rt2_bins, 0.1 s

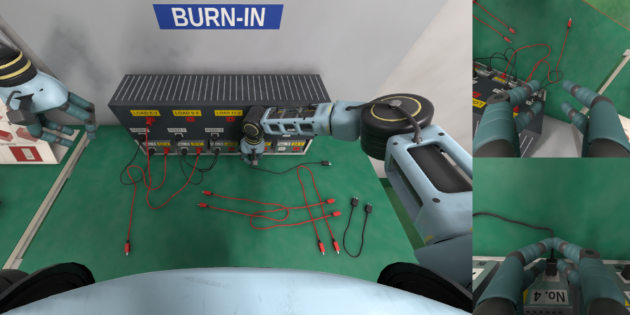R 517 -56 50, 9 0 -100, -5 100 0, 0, tips 19 -2 129, 19 6 131, -19 14 130, -19 -13 130. L 387 351 348, 0 0 -100, -42 91 0, 29, tips 19 23 131, 19 -23 131, -19 -22 131, -19 23 131. Base. Head 0 57. Camera 122 2 650, 55 0 -84, 0 -100 0

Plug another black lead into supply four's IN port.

0 131 128 128 128 127 128 255 128 128 128 128 128 128 128 128 128 128 128 128 128 128 128 128 128 128 189 128 128 128 128 128 128 128 128 128 128 128 128 128 128 128 128 128
